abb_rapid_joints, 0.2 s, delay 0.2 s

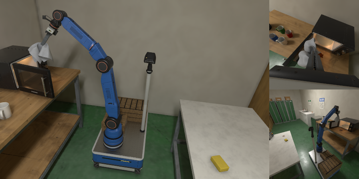R joints 94 4 48 10 93 163, 271 -664 1289, 12 -59 -80, -96 -26 5, 3. Camera 1583 225 1691, -87 -8 -48, -12 99 7
MoveAbsJ [94.4,3.5,47.7,9.6,92.8,163.1], vmax, fine, tool0;
g_MoveTo 3.0;

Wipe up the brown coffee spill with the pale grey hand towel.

MoveAbsJ [98.5,3.3,59.1,8.3,83.3,162.4], vmax, fine, tool0;
g_MoveTo 4.8;
